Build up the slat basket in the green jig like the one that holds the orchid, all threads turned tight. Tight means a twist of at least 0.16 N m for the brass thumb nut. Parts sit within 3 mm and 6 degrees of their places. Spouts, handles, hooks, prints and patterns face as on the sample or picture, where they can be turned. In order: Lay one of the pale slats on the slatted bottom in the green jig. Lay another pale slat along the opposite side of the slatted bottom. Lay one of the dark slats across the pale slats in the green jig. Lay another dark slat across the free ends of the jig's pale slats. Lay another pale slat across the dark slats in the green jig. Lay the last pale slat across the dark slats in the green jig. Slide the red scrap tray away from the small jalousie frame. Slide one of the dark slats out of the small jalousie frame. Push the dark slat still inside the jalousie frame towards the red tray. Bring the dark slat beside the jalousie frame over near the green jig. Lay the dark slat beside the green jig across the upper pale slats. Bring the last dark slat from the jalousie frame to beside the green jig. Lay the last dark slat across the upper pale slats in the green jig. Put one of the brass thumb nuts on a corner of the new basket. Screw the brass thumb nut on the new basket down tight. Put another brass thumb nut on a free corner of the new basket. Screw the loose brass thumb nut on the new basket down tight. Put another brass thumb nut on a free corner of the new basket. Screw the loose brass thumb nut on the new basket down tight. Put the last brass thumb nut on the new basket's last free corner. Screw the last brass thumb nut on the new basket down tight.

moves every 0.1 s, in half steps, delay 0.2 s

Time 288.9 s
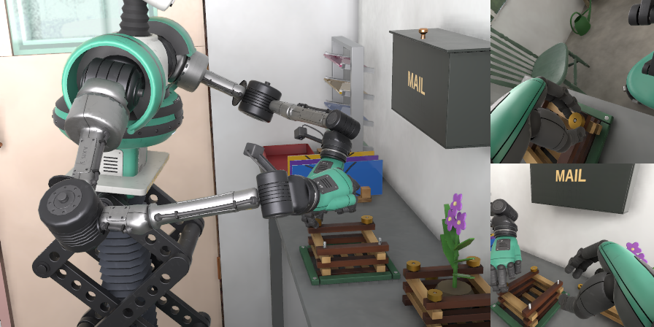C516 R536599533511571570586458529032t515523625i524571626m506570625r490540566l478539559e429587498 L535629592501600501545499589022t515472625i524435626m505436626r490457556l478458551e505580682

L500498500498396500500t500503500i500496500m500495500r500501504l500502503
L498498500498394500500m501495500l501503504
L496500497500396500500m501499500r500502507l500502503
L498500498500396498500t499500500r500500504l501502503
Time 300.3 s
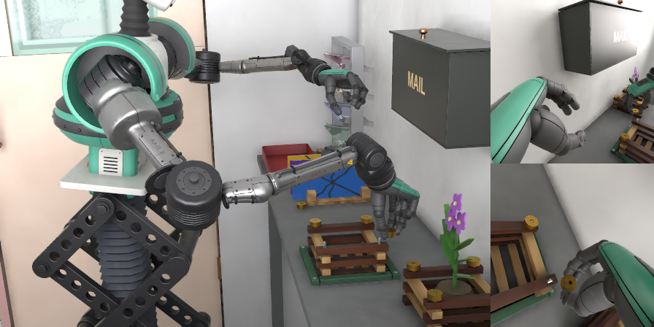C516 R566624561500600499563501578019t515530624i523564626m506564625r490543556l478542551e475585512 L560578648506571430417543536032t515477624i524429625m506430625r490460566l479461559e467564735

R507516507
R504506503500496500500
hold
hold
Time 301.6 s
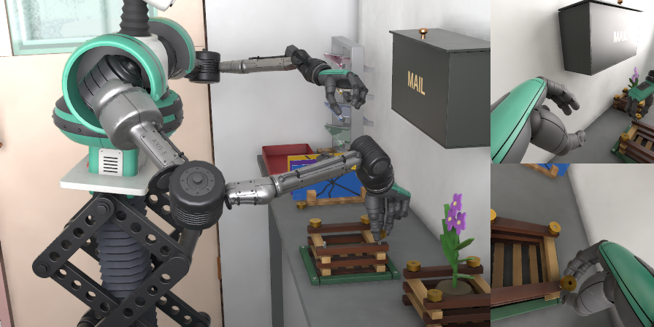C516 R565629563499600500551500586019t515530624i523564626m506564625r490543557l478542552e477586514 L560578648506571430417543536032t515477624i524429625m506430625r490460566l479461559e467564735

R500510500
R500508500
hold
hold
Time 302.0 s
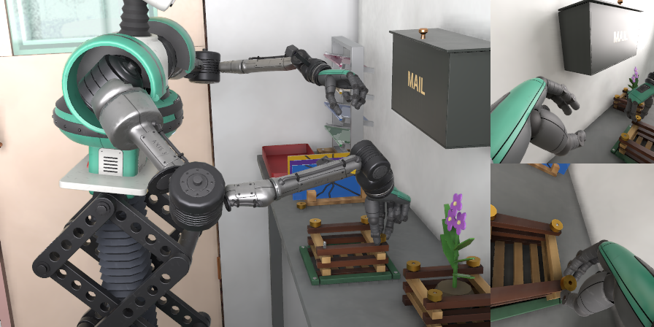C516 R565630563499600500551500586019t515530624i523564625m506564625r490543557l478542552e477586515 L560578649506571430417543536032t515477624i524429625m506430625r490460566l479461559e467564735

R500500500498528500500t501508498m500498499
R500502500498560500500r500500499l501500499
R500502500500582500500t501509498
R500500500500592500500i500495498
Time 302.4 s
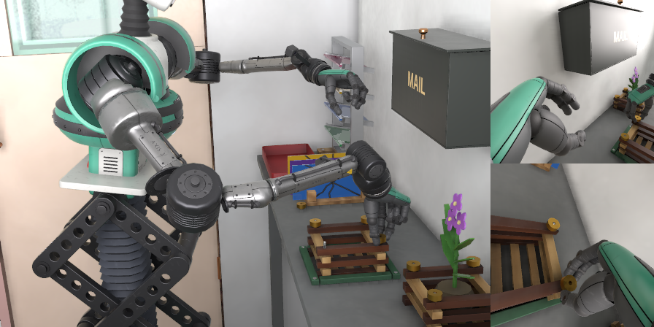C516 R565630564499600499573501569019t515530624i523564625m506564625r490543556l478542551e474587513 L560578649506571430417543536032t515477624i524429625m506430625r490460566l479461559e467564735

R500500500500596500500
R502502500500598500500m500497499
R502500500500600500500
R502500500498598500500
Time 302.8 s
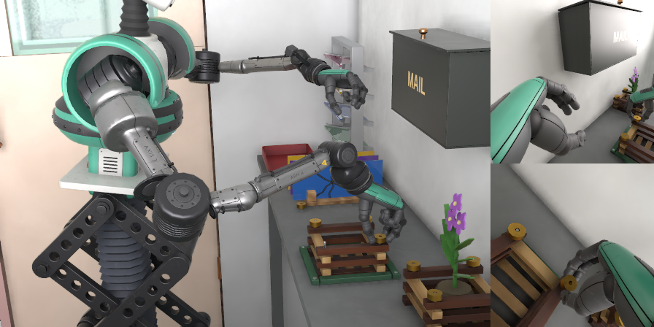C516 R565630564499600500600501506019t514530624i524563625m506564624r490543556l478542551e470592514 L560578649506571430417543536032t515477624i524429625m506430625r490460566l479461559e467564735

R502500500498588500500e529522558
R502500500498574500500t502507498i499497499m500498499
R502500500500546500500t501502500i500499500m500499500
R502498500500516502500t500499500i500501500m500501500
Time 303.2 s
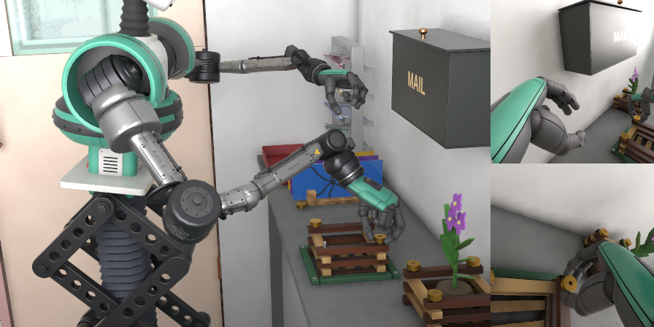C516 R565630564500600500588500453019t514530624i524563625m506564624r490543556l478542551e475597526 L560578649506571430417543536032t515477624i524429625m506430625r490460566l479461559e467564735

R502498500500472502500t500499500i500502500m500501500
R500500500500436502500t501499500i500502500m500502500
R498500498500412500500t501498500i500503500m500503500
R498500498500400500500m500502500e477464432
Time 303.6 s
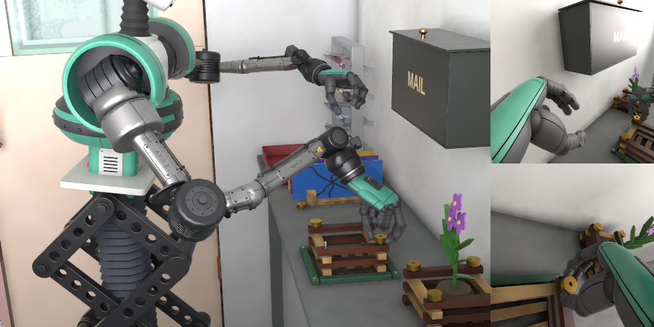C516 R565630564499600500594501466022t514527624i524565625m506565625r490543556l478542551e474597523 L560578649506571430417543536032t515477624i524429625m506430625r490460566l479461559e467564735

R500500500500394500500t500498500i500502500r500499501l500499501
R500498500502392500500i500502500m500501500r500497503
R500498498502394500500r500498506l501498505
R500498498502394498500m500501501r500499504l500499504
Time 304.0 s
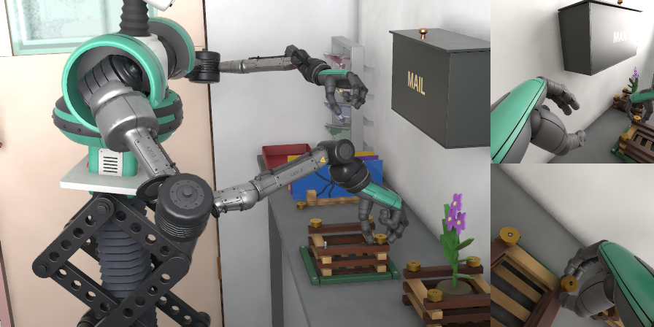C516 R565631564498600498592502539026t514526624i524567625m506568625r490541557l478541552e471589512 L560578648506571430417543536032t515477624i524429625m506430625r490460566l479461559e467564735

R502498500504394499500r500500503l501498504
R502496500504396501500t501503500i499499501m500498501r500500505l500499505
R502496500502406500500t501505500i499497501m500495500
R500496500502420500500i500496500m500494500
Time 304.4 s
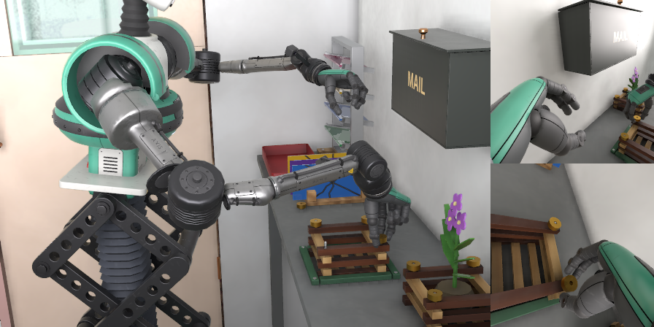C516 R565630563499600499532501595026t515527624i524568625m506568626r490540564l479539558e480584515 L560578648506571430417543536032t515477624i524429625m506430625r490460566l479461559e467564735

R500498500500452500500t500505500i500494500m500494500
R500498500t500499500i500494500m500499500
R498498498500498500500t499501500i500499500m500498500
Rt500505498i499498499m500496498l501500499
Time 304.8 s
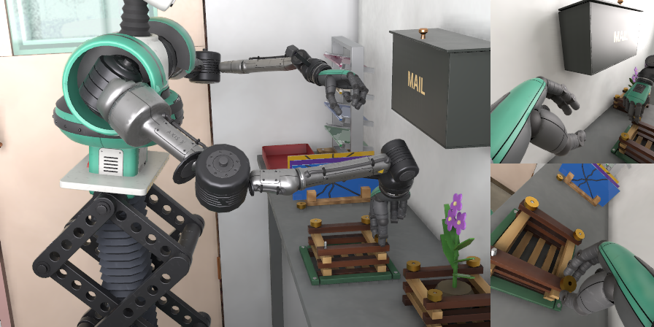C516 R565630564499600499503501600020t516528625i524564626m506564626r490540566l478539560e488581522 L560578649506571430417543536032t515477624i524429625m506430625r490460566l479461559e467564735

Rt500511497i499497498m500494497r500500497l501500497
R500500500500506500500t500509498m500495498
R500500500500532500500r500500497
R500500500498560500500t500509498r500500497l501501497
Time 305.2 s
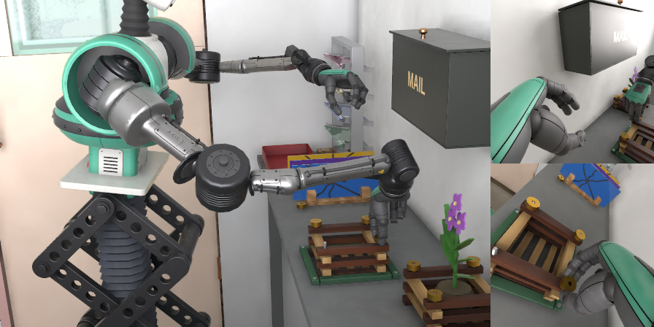C516 R565630563499600500507500600018t515529624i524564625m507562625r490540563l479539557e488581522 L560578649506571430417543536032t515477624i524429625m506430625r490460566l479461559e467564735

R500500498498584500500
R500500498500598498500i499496499m499495498r500500497
R500500500500604498500t501510497i499495499m499494498r500500497l500500498
R500500500502606500500t501511497l500500498
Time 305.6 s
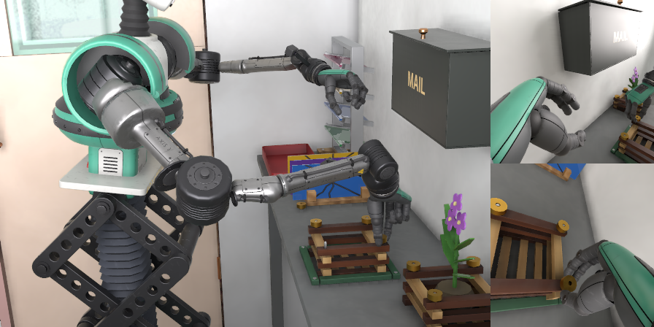C516 R565630563499600499557502582018t515530624i524564625m507563626r490540561l479540555e477585513 L560578649506571430417543536032t515477624i524429625m506430625r490460566l479461559e467564735

R500500500502606500500r500501497l500500498
R500500500500606500500l500501498
R500500500500606500500i499495498
R500500500500604500500
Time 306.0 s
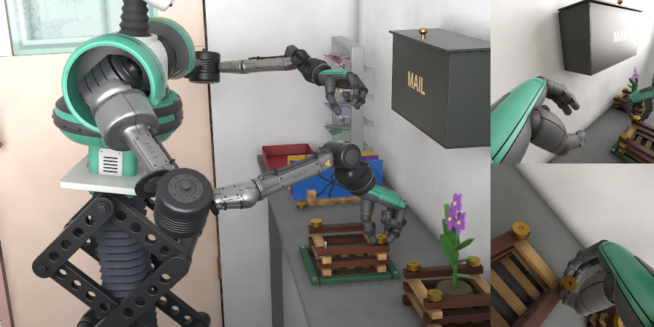C516 R565630563499600500598501520018t515530624i524564625m506562626r490541557l479540552e471589512 L560578648506571430417543536032t515477624i524429625m506430625r490460566l479461559e467564735

R500500500498596500500t502511497r499501499l500501499
R500498500498580502500t501508498i500496499m500496498r500501499
R500498502498550502500t500503499i500499500m500499499r500501500
R502498502498518502500t500499500i500501500m500501500r500499501l500499501
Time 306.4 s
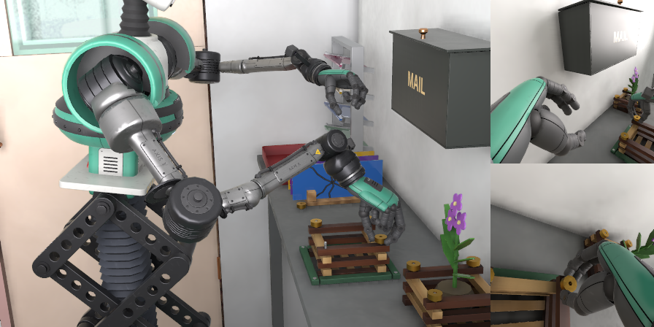C516 R565630563500600500589500454018t515530624i523564625m506562626r490542556l478541551e475596524 L560578649506571430417543536032t515477624i524429625m506430625r490460566l479461559e467564735

R500500500500474502500t500499500i500501500m500501500
R500500500500436502500t501498500i500502500m500502500
R498500500500410500500t500498500i500503500m500502500
R498500500500400500500t500496500i500504500m500504500e476464434
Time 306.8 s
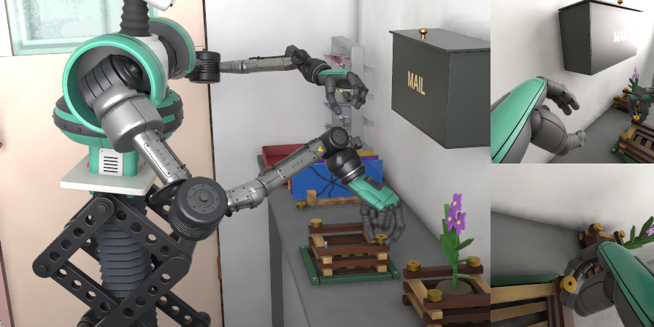C516 R566630564499600499594501466021t515528624i524565625m506564626r490541557l478540552e474595522 L560578649506571430417543536032t515477624i524429625m506430625r490460566l479461559e467564735

R498500500502396500500t500498500i500502500
R500500498502394500500m500504500r500500502l501500501
R500498498502394500500m500502500r500498503l500500503
R500498498502394500500r500500505l500499503
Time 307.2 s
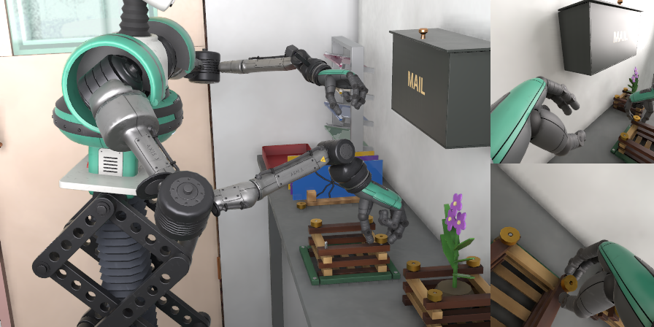C516 R565631564499600499592502539028t515525624i524568625m506568626r490541558l478540552e472588511 L560578648506571430417543536032t515477624i524429625m506430625r490460566l479461559e467564735

R502498498502394500500r500500504l501499506
R502498500502396500500t500503500i500498500m500496499r500501506l501499505
R500498502502406500500t500505500i500496500m500494499
R500498500502420500500i500496500l500500502
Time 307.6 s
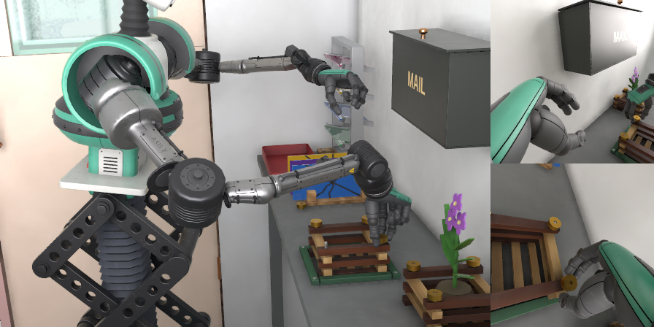C516 R566631563499600498540502592027t515526624i524568625m506569626r490540563l479539558e480583515 L560578648506571430417543536032t515477624i524429625m506430625r490460566l479461559e467564735

R500498500502452500500t500504500i500496500m500496500
Rt500499500i500496500m500501500
Ri500495500
Rt499504499i500499500m500498500
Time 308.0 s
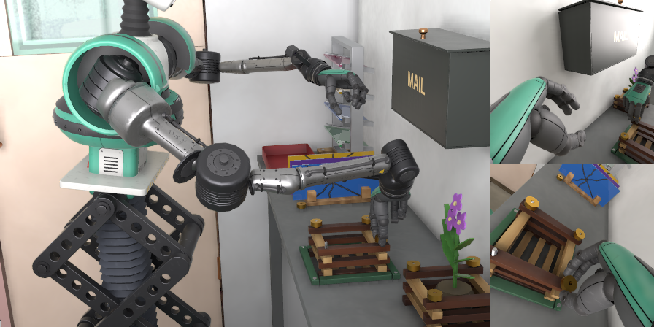C516 R566630563499600500503500600020t516528625i524564625m506564625r490540566l479539560e488580522 L560578649506571430417543536032t515477624i524429625m506430625r490460566l479461559e467564735

R500500498500506500500t500509498i499498499m500496499r500500498l500500498
R500500498500530500500t500506499r500500497l501500497
R500500498498560500500t500506499
R500500498498586500500i499497499r500500497l501501497
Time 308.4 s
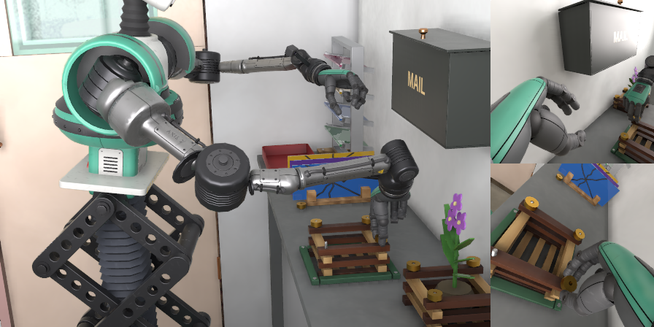C516 R566630563499600500512500599019t515530624i524563625m506564625r490540565l479539558e486581520 L560578649506571430417543536032t515477624i524429625m506430625r490460566l479461559e467564735

R498500498500600500500t500507498i499496499m500496499r500500497
R498500500502602498500t500508498l500500498
R498500500500600498500t501510497i500494498m500494498r500500497l500500498
R500500500500602500500l500500498
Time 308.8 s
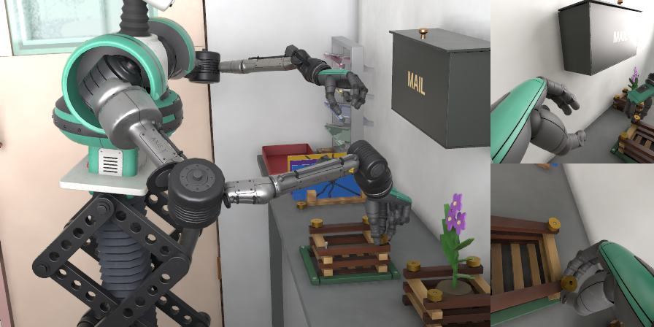C516 R565631563499600499572501570018t515530624i523564625m506565625r490540561l479540555e474585511 L560578649506571430417543536032t515477624i524429625m506430625r490460566l479461559e467564735

R500500500500604500500m500493497r500501497l500501498
R498500500500606500500r500501497l500501498
R498500500500606500500l500501498
R500500500500596500500
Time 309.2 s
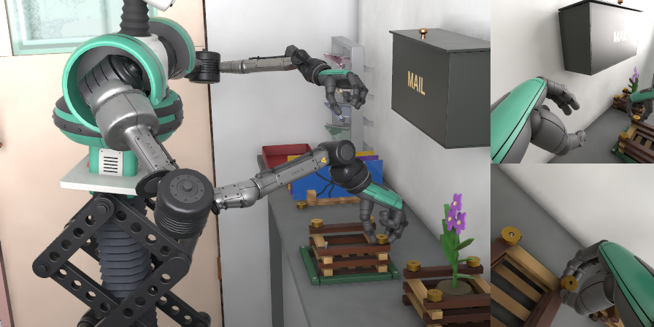C516 R565631564499600500600501493018t515531624i524563625m506564625r490541558l479541552e472590514 L560578649506571430417543536032t515477624i524429625m506430625r490460566l479461559e467564735

R500498500498582500500t501508498i499496499m500495498r500501499
R500498500498554502500t500503500i500499500m500498500
Rt499500500i500501500m500501500r500500501l500500501
R500498500500476500500t500499500i500502500m500501500
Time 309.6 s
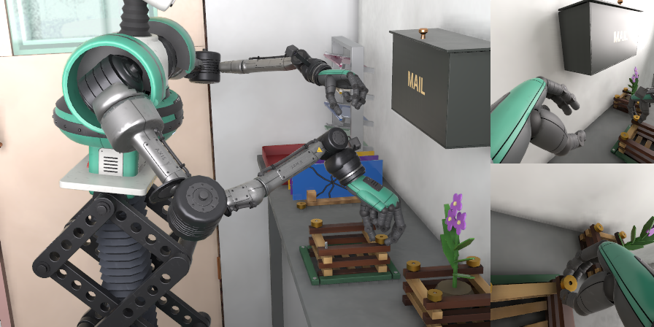C516 R566630564500600500585500448018t515530624i524563625m507564625r490542557l478541551e477596525 L560578649506571430417543536032t515477624i524429625m506430625r490460566l479461559e467564735

R498500500500438500500t500499500i500502500m500502500e479480449
R498500500500412502500t500498500i500503500m500503500
R498500500500400500500t500497500i500503500m500503500
R500500500502394500500
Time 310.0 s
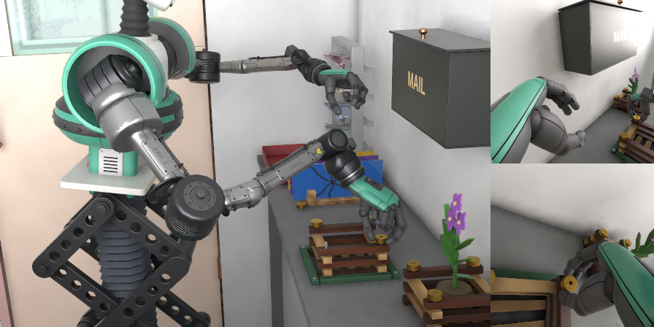C516 R565630564499600499599501490024t515528625i525566625m507567625r490541558l478541552e474592518 L560578648506571430417543536032t515477624i524429625m506430625r490460566l479461559e467564735

R500498500502394500500r500500502l501499502
R500498500502394500500t500499500r500500504l501498503
R500498498502394498500i499501500r500499503l500499502
R502498498504394499500l500500502
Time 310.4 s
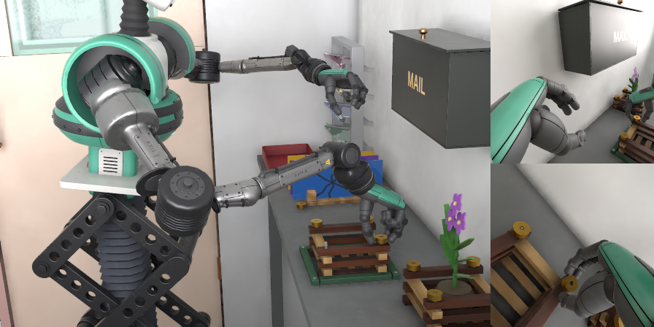C516 R565631563498600498579503562027t516526625i524568625m507568625r491541560l479540555e473585510 L560578648506571430417543536032t515477624i524429625m506430625r490460566l479461559e467564735

R502496500504394501500t499503500i499498500m500498500r499499505l500500505
R502496502502404500500t500506500i500496500m500495500
R500498500502418500500
R500498500502450500500t500502500i500496500m500495500
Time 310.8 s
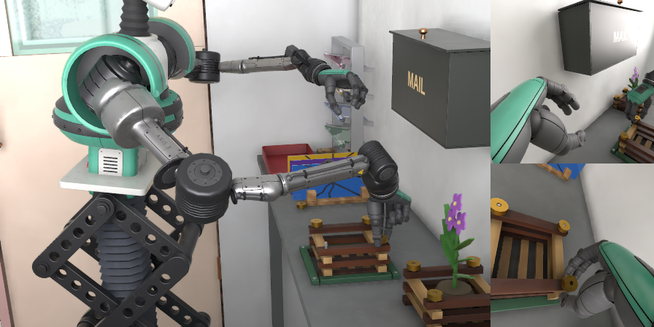C516 R565631563499600499518501598022t515528625i524566625m507565625r490540565l479539559e483581517 L560578648506571430417543536032t515477624i524429625m506430625r490460566l479461559e467564735

R500498500500480500500t499499500i500496500m500499500
Ri500495500
Rt499503499i500500499m500498499
Rt500508498i499498499m500496498r500500499l500500499
